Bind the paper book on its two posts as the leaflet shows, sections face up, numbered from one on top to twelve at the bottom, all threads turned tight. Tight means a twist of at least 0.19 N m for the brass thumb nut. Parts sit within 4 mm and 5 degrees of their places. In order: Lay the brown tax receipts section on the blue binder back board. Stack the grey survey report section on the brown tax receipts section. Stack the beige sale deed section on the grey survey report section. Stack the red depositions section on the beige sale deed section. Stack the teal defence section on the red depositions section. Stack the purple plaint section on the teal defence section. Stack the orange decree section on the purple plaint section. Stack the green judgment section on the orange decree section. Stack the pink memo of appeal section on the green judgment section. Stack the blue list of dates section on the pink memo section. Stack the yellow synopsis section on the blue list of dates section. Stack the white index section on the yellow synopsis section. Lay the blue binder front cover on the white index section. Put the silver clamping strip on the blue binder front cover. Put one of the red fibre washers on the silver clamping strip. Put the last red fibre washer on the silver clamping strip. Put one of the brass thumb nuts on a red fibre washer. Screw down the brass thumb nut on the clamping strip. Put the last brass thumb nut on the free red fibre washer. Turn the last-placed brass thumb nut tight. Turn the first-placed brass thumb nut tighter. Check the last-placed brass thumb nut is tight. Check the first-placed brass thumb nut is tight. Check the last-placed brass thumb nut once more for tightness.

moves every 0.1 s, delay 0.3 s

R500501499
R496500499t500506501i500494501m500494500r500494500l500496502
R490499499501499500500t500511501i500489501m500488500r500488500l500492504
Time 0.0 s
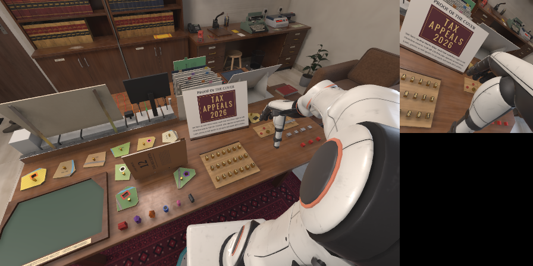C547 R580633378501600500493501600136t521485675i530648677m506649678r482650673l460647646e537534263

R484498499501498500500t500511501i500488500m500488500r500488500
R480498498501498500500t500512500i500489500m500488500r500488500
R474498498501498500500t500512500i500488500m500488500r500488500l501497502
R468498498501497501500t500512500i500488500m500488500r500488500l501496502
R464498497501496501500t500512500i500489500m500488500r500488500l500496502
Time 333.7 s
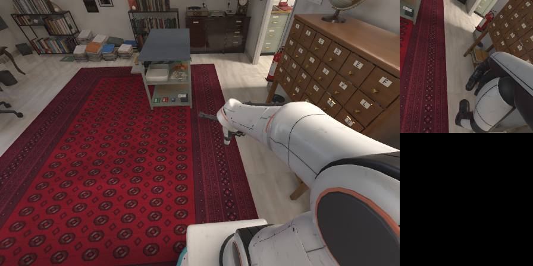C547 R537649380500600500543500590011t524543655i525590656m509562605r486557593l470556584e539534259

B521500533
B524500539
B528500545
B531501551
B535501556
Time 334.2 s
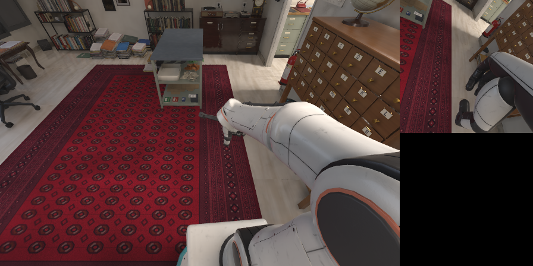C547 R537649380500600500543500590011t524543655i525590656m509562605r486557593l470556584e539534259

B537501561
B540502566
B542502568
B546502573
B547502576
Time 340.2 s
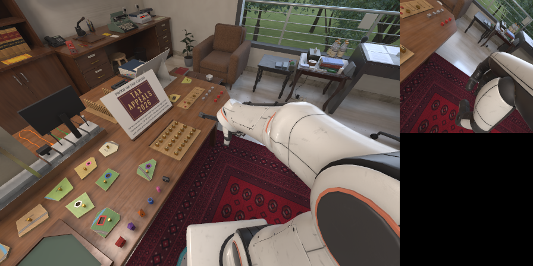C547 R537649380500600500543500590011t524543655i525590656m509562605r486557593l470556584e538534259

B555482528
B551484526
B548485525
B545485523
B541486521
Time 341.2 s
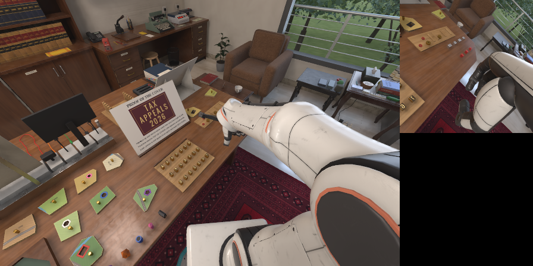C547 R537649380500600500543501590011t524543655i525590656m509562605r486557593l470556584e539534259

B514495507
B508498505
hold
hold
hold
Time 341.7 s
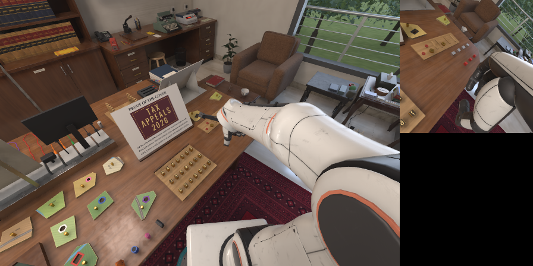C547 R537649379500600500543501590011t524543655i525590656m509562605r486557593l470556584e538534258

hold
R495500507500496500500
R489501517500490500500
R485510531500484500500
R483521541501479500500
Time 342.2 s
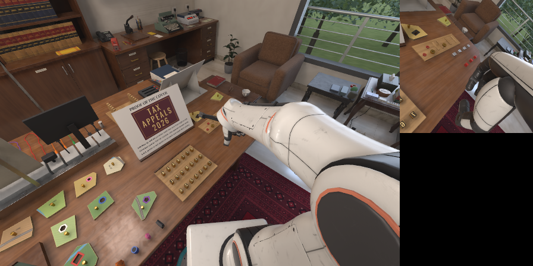C547 R537649380500600500543500590011t524543655i525590656m509562605r486557593l470556584e539534259

R485525539501479500500
R489522532501482501500
R493518526502486501500
R494516522502488501500
R494515519502489501500
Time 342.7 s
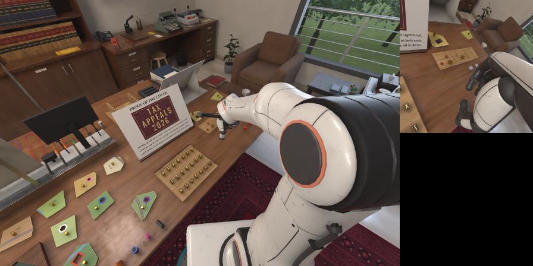C547 R529656396501600498514502599011t524543655i525590656m509562605r486557593l470556584e537535278

R494515519502490501500
R494515519502490501500
R493515520502489501500
R493516521502488501500
R493518522501487501500
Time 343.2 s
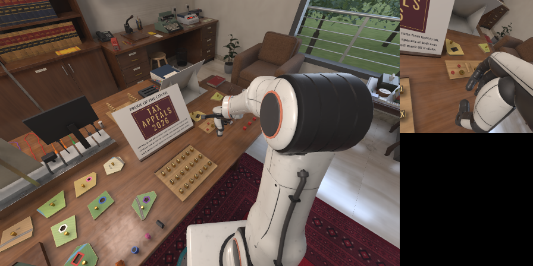C547 R526665409501600498490502600011t524543655i525590656m509562605r486557593l470556584e537539295

R491522528501485501500
R489526534501482501500
R488530538501479501500
R488532541502477502500
R489532539502478502500
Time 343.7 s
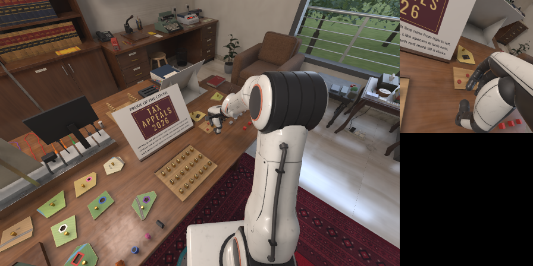C547 R522675422501600499466502594011t524543655i525590656m509562605r486557593l470556584e538547312

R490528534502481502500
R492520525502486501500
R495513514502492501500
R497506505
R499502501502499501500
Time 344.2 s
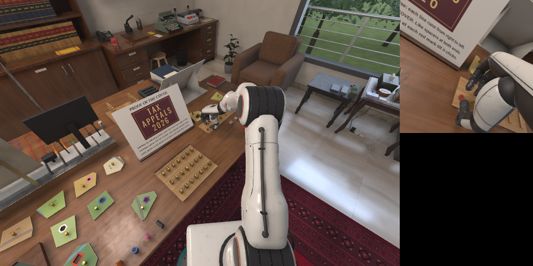C547 R516691442501600498432502574011t524543655i525590656m509562605r486557593l470556584e540570336

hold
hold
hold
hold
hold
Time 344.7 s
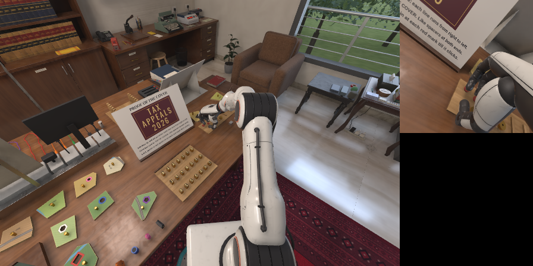C547 R515695447500600500427500568011t524543655i525590656m509562605r486557593l470556584e540576340

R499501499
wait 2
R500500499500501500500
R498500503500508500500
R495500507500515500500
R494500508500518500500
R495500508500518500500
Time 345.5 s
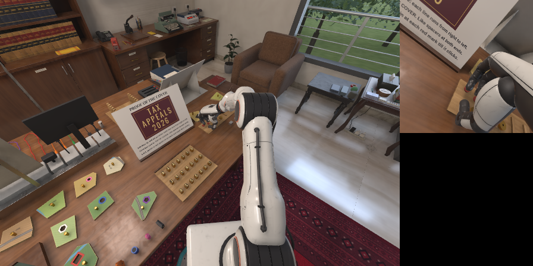C547 R515695447500600500427500568011t524543655i525590656m509562605r486557593l470556584e540576340

R495501508500518500500
R495501508500518499500
R495500507501517499500
R495499507501516499500
R496500506501515499500
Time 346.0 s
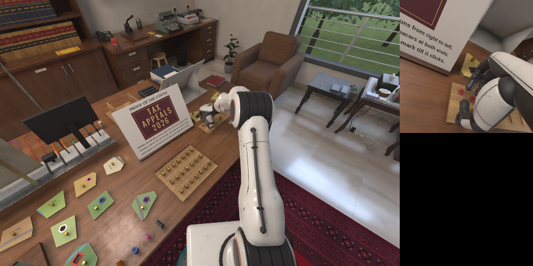C547 R512695451499600499452500588011t524543655i525590656m509562605r486557593l470556584e536574339

R495500506501514499500
R496500505500513499500
R498500504500509499500
R499500502501503499500
hold
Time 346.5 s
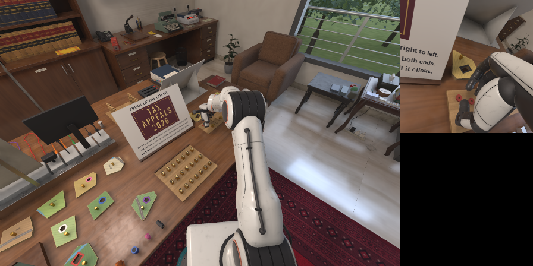C547 R510695455499600499480500598011t524543655i525590656m509562605r486557593l470556584e530574339

hold
hold
hold
R502509498
R503518498
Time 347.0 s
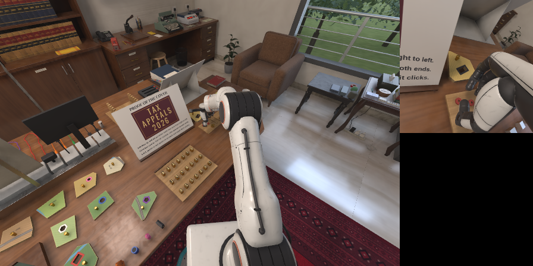C547 R509695457500600500488500599011t524543655i525590656m509562605r486557593l470556584e529574339

R502521498
R501517500
R501514499
R501511499
hold
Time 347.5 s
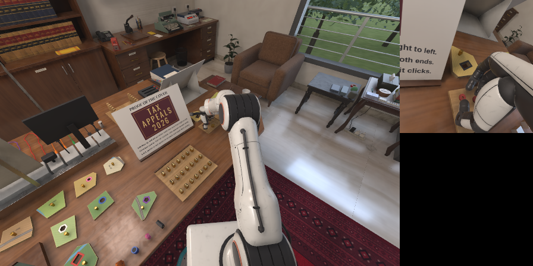C547 R510702456500600500487500599011t524543655i525590656m509562605r486557593l470556584e529577341

R500505498i499501501
Rt500505500i500497501
hold
Ri500496501
Rt500503500i500496501
Ri500496501
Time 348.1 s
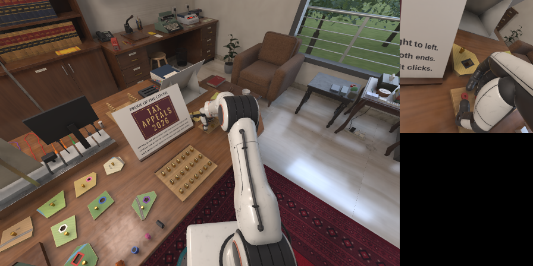C547 R510704457500600500488500599010t524544654i525589655m509562605r486557593l470556584e529579342

Rt500502500i500496501
Rt500503500i500496501
Rt500503500i500496501
Rt501500499i500500501
Rt501502498i500498499m500500497r500501497l500500497
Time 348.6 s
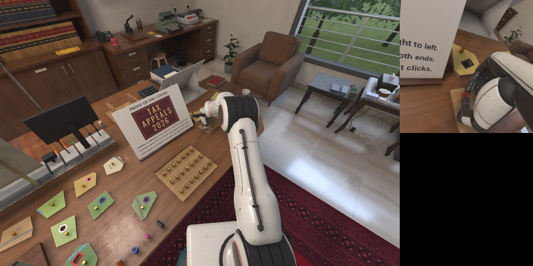C547 R510704457500600501488499599001t524549654i526583656m509561605r486557593l470556584e529579342

Rm500499495r500500496l501500496
Rt500504499i500497499r500500496
Rm500500495r500500496l501501496
Rm500500495r500500496
Rm500500496r500501496l500501497
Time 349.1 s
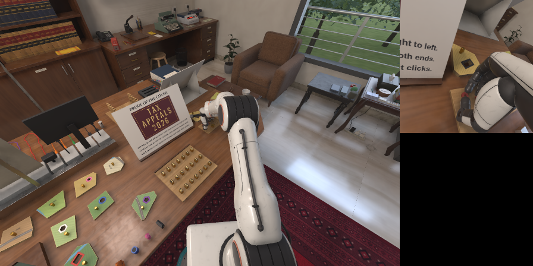C547 R510704457500600501488499599000t524550654i526582655m509561602r486557591l470556582e529580342

R500503497m500500496r500501496l500501497
R500499497
R500493497m500501497r500501497l500501498
R500488498
R502483494m500502498r499502498l500501499
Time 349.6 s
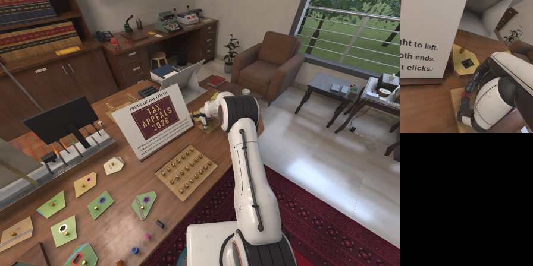C547 R510704457500600500488500599000t524550654i526582656m509561595r486558585l470557576e529579342

R506480485
R510476474
R512472464
R514469458
R515469455499502500500
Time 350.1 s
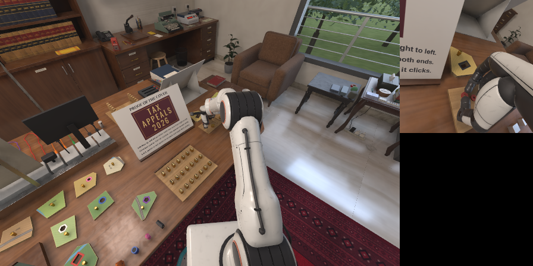C547 R511697453500600500488500599001t524550654i526582656m509563591r486560581l469559574e530573338

R515473457498504500500
R513477461498506500500
R512481466498508499500
R511483468498510499500
R511482468498511499500
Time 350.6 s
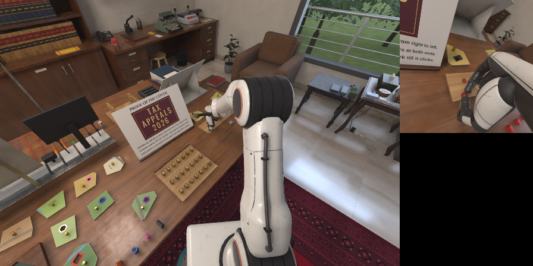C547 R518681432500600502491498600001t524551654i526582656m509563591r485560581l469559574e533552319

R513479463498513499500
R514477458499514499500
R515476454499515499500
R515475453498516499500
R515475453498515499500
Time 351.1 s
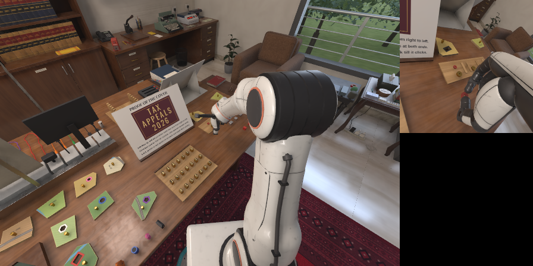C547 R525669414499600501510499600001t524551654i526582656m509563591r485560581l469559574e534541300

R514477456498514499500
R512480462498511500500
R509484471498507500500
R506490481498504499500
R503495489
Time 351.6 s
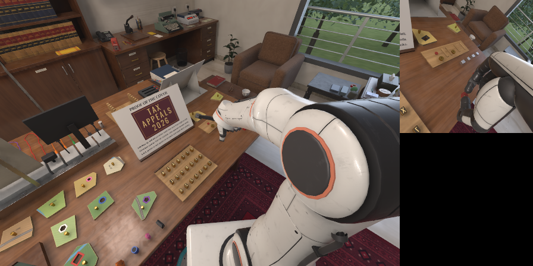C547 R533655389500600502537498593001t524551654i526582656m509563591r485560581l469559574e537534271

R501499495
Rt501502500
R500501500499500500500t500501500m500500502r500500501l501499501
R500501500499500500500i500498499m500499503r500500503l501499502
Rt500502499m500499504r500499503l501499503
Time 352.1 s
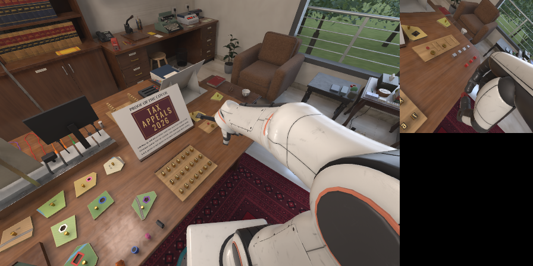C547 R536649380500600501544499590001t524551654i526582656m509563591r485560581l469559574e539534259

hold
hold
B500501503
B500502507
B500503512
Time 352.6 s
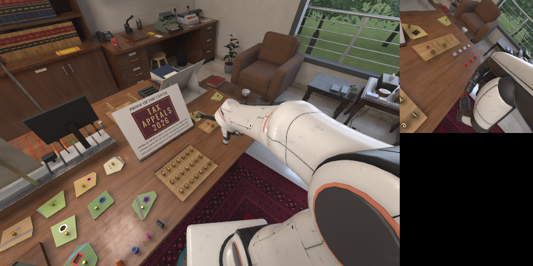C547 R536649380500600500544500590000t524550655i526581656m509562595r486559585l470558577e538534260

B500505516
R499500498 B500507521
B500508526
B499509531
B499511536
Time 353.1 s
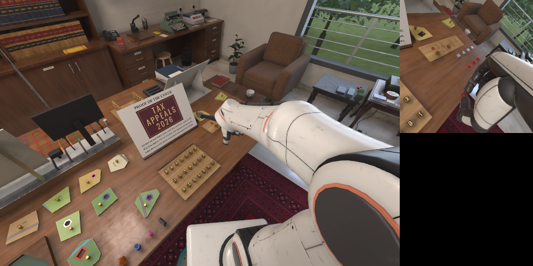C547 R536649380500600500544500590000t524550655i526581656m509562595r486559585l470558577e538534260

B499513540
B499513544
R499501499 B499514549
B499515553
B499517556
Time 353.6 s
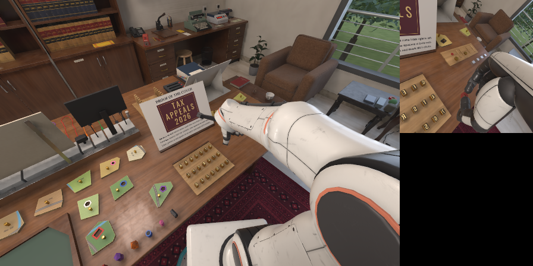C547 R535649380500600500544500590000t524550655i526581656m509562595r486559585l470558577e538534259

B499518560
B499519563
B498520567
B498521570
B498522572
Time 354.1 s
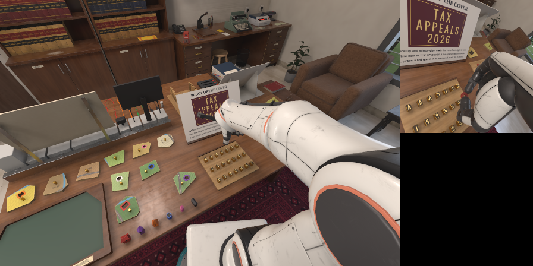C547 R536649380500600500544500590000t524550655i526581656m509562595r486559585l470558577e539534260

B498522574
B497523577
B497524580
B498525582
B498526583
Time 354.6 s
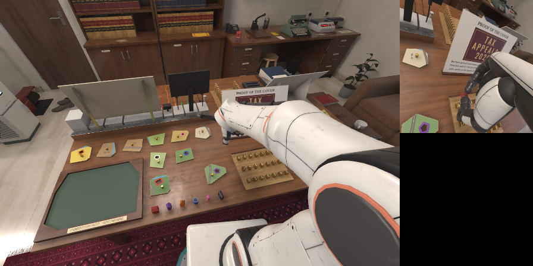C547 R536649380500600499543500590000t524550655i526581656m509562595r486559585l470558577e539534260

B497525584
B497525585
B497526586
B497526585
B497525586
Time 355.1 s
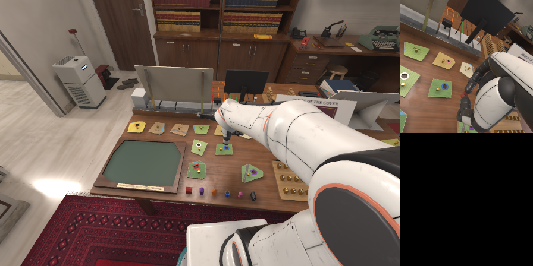C547 R536649380500600499544500590000t524550655i526581656m509562595r486559585l470558577e539534260

B497525584
B498525584
B497525586
R498500498501500500500 B497525584
B497525581
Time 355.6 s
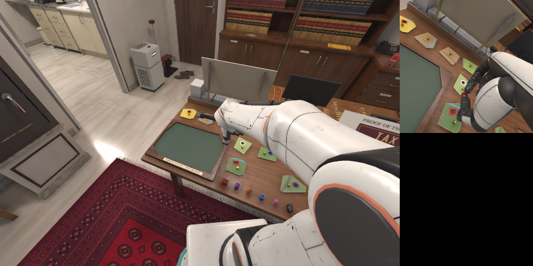C547 R536649380500600499544501590000t524550655i526581656m509562595r486559585l470558577e538534259

B498524579
B498524579
Rt500503499 B498524578
R502503501i500497499 B498522573
B498521571
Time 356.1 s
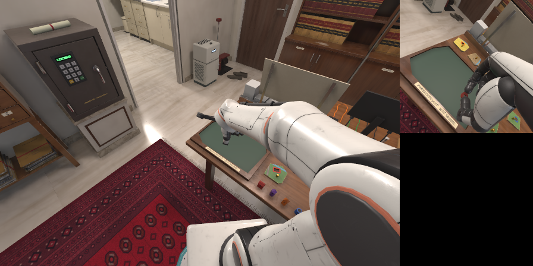C547 R536649381501600500543500590000t524550655i526581656m509562595r486559585l470558577e540534261

Rt500502499i500498499 B498520569
B498519565
Rm500500501r500500501 B498519563
B499518559
B499517555
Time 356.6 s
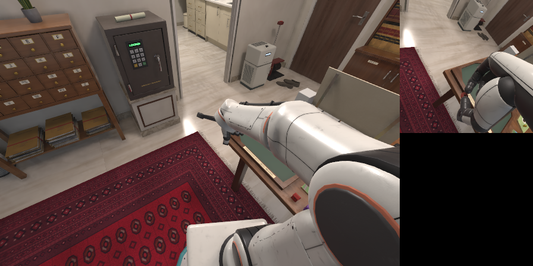C547 R536649380501600500544500590000t524550655i526582656m509562595r486559585l470558577e539534260

B499515551
B499514548
B499513542
B499512538
B499510534
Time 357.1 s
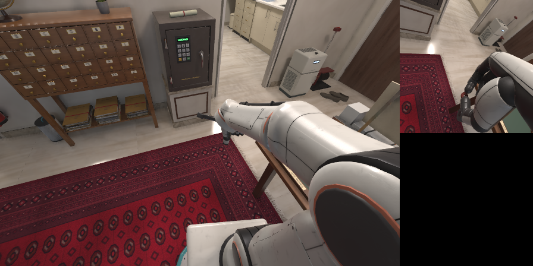C547 R536649380500600500543500590000t524550655i526582656m509562596r486559586l470558577e539534260

B500509530
B500508525
B500506520
B500504515
B500503510
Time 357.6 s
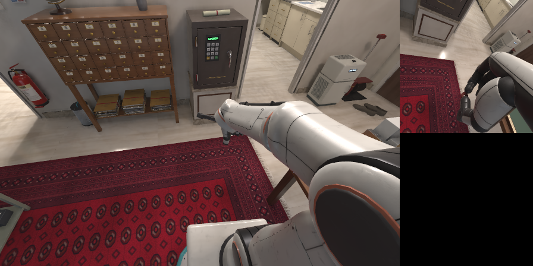C547 R536649380500600500544500590000t524550655i526582656m509562596r486559586l470558577e539534260

B500502506
hold
hold
hold
B502500500
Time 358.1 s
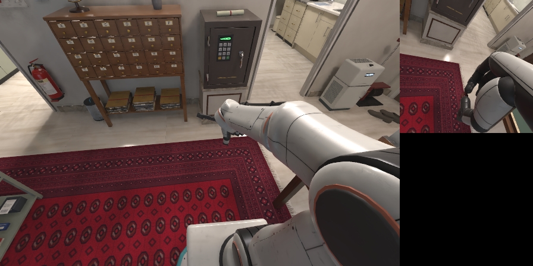C547 R536649380500600500543500590000t524550655i526582656m509562596r486559586l470558577e539534260

B507500500
B514499500
B521499501
B528499501
B535498501
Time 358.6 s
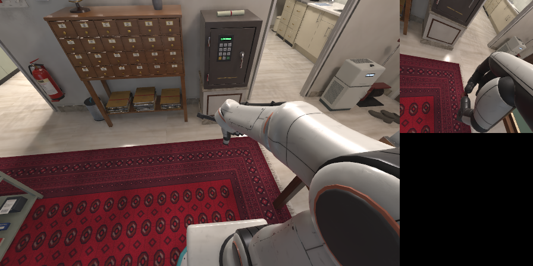C547 R536649381500600500544500590000t524550655i526582656m509562596r486559586l470558577e539534261

B542498501
B547498501
B553498501
B557497501
B561497501
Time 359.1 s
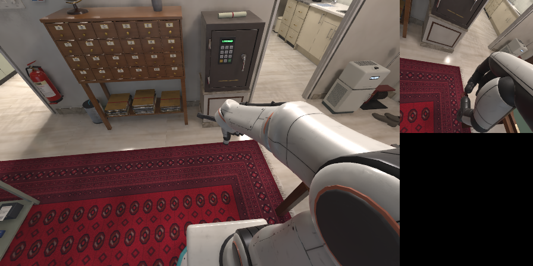C547 R536649380500600500544500590000t524550655i526582656m509562596r486559586l470558577e539534260

B566496501
B567497502
B570497501
B570497501
B570497502
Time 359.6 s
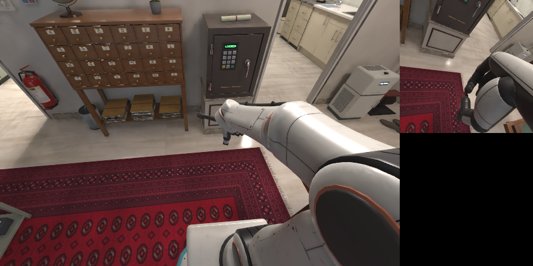C547 R536649380500600500543500590000t524550655i526582656m509562596r486559586l470558577e539534260

B570497502
B569496501
B568496501
B565497502
B560498502
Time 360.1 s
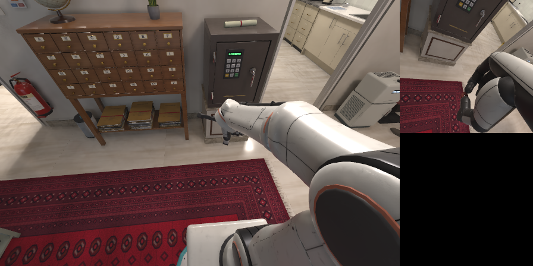C547 R536649380500600500543500590000t524550655i526582656m509562596r486559586l470558577e539534260

B557498501
B552497501
B547497501
B542498501
B536499501
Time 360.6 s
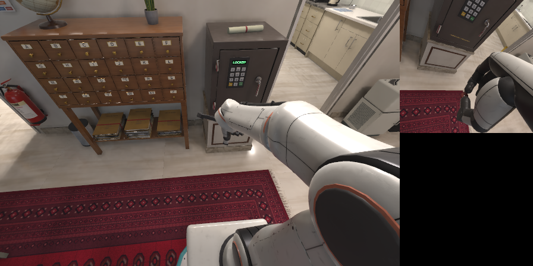C547 R536649380500600500543500590000t524550655i526582656m509562596r486559586l470558577e539534260

B529499500
B521499500
B514499500
hold
B503500498
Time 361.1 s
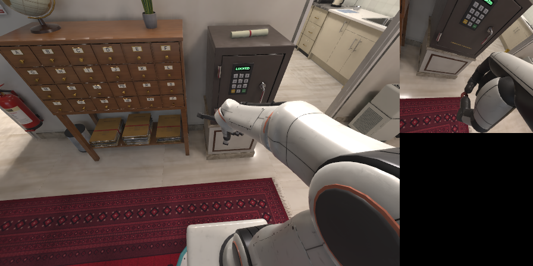C547 R536649380500600500543500590000t524550655i526582656m509562596r486559586l470558577e539534260

B505500493
B510500486
B515500480
B520499473
B524499466
